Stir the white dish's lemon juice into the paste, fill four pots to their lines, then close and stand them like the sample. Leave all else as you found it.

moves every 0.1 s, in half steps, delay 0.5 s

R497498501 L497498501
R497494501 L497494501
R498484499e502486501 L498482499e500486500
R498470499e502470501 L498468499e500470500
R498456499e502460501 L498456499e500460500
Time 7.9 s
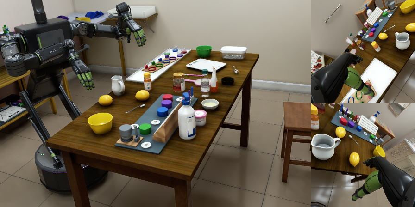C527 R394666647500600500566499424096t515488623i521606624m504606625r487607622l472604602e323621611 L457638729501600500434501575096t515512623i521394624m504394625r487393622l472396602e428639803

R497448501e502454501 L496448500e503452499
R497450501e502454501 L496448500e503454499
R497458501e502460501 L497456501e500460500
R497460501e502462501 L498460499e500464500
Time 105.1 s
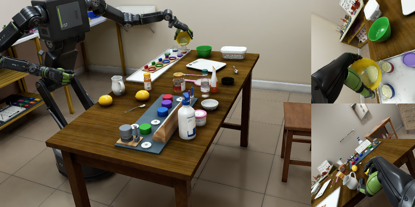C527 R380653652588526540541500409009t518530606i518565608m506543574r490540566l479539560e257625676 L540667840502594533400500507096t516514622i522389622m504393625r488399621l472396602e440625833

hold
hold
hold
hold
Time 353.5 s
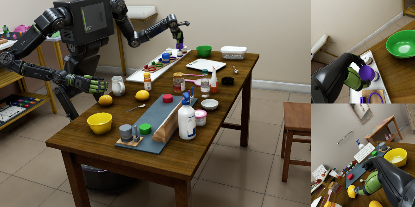C527 R423653617588526539541500409066t515506625i521587625m504587625r488588622l473586610e301625642 L531670810500600500468500405045t516485624i524425625m507425625r490457556l478458551e451651793

hold
L501500498
L501506498
L501510498
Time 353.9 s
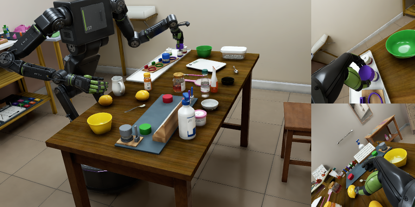C527 R423653617588526539541500409066t515506625i521587625m504587625r488588622l473586610e301625642 L531670810500600500468500405045t516485624i524425625m507425625r490457556l478458551e451651793

L502510497
L502510497
L500510500
L499508502
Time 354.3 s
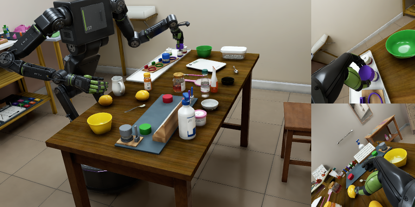C527 R423653617588526539541500409066t515506625i521587625m504587625r488588622l473586610e301625642 L531671810500600500468500405045t516485624i524425625m507425625r490457556l478458551e451651793

L496508502
L496508502
L499510502
L500510500
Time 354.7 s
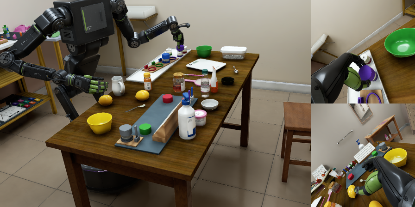C527 R423653617588526539541500409066t515506625i521587625m504587625r488588622l473586610e301625642 L531673810500600500468500405045t516485624i524425625m507425625r490457556l478458551e451651792

L501510498e497498505
L501510498
L500508500
L500510500
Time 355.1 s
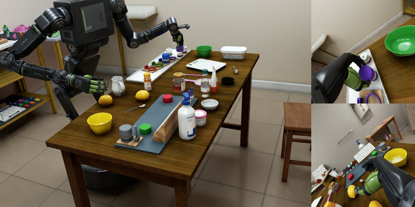C527 R423653617588526539541500409066t515506625i521587625m504587625r488588622l473586610e301625642 L531675810500600500468500405045t516485624i524425625m507425625r490457556l478458551e450652792

L501498498
hold
hold
hold
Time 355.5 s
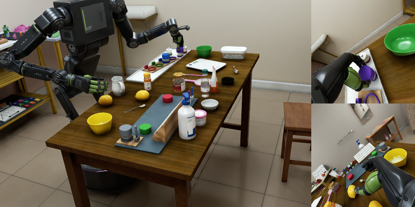C527 R423653617588526539541500409066t515506625i521587625m504587625r488588622l473586610e301625642 L531677810501600500468500405045t515485624i524425625m507425625r490457556l478458551e449652792

L500500500
hold
hold
hold
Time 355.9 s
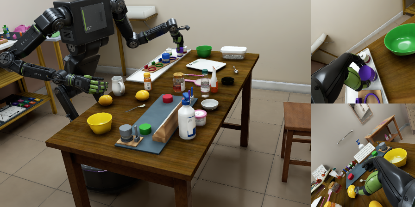C527 R423653617588526539541500409066t515506625i521587625m504587625r488588622l473586610e301625642 L531677810500600500468500405045t515485624i524425625m507425625r490457556l478458551e449652792

hold
hold
hold
hold
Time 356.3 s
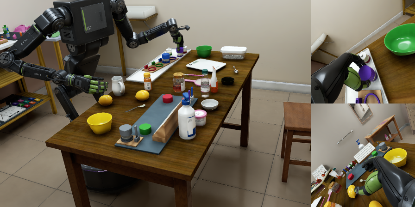C527 R423653617588526539541500409066t515506625i521587625m504587625r488588622l473586610e301625642 L531677810500600500468500405045t515485624i524425625m507425625r490457556l478458551e449652792

hold
hold
L500502500500510500500
L502506501500534500500
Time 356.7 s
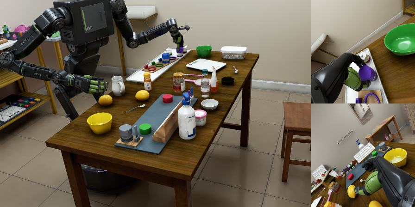C527 R423653617588526539541500409066t515506625i521587625m504587625r488588622l473586610e301625642 L531677810500600500468500405045t515485624i524425625m507425625r490457556l478458551e449652792

L500510500499562502500
L500514500499582502500
L500514500497594501500
L498514499497596501500
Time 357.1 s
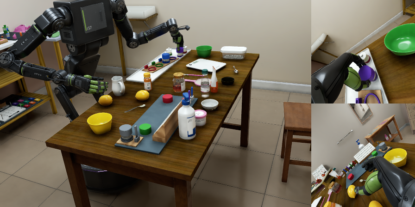C527 R423653617588526539541500409066t515506625i521587625m504587625r488588622l473586610e301625642 L531677810500600500467500406045t515485624i524425625m507425625r490457556l478458551e449652792

L498516499499594502500
L498516499499592502500
L497516501499594502500
L497516501497596501500
